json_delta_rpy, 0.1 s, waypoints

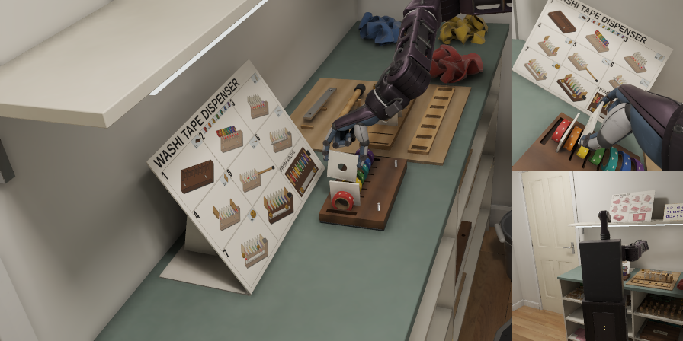R 583 42 109, 19 26 -95, 96 -26 13, 37, tips 13 7 105, 13 74 105, 6 38 53, -9 34 48, -18 34 43. Base. Camera 530 1129 785, 18 -83 -53, -98 -12 -14

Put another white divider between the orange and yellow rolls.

{"arm": {"position": {"x": -0.2, "y": -0.5, "z": -32.5}, "rotation": {"roll": 0.2, "pitch": -0.1, "yaw": -0.1}, "grip": 0.27, "thumb": {"thumb_x": 0.8, "thumb_y": 15.8, "thumb_z": -1.2}, "index": {"index_x": 0.7, "index_y": -13.8, "index_z": 0.2}, "middle": {"middle_x": 0.0, "middle_y": 0.0, "middle_z": -0.1}, "ring": {"ring_x": 0.3, "ring_y": -0.3, "ring_z": 0.5}, "little": {"little_x": 0.4, "little_y": 0.0, "little_z": 0.0}}, "base": {"forward": 0.0, "left": -0.2, "turn_left": 0.0}}
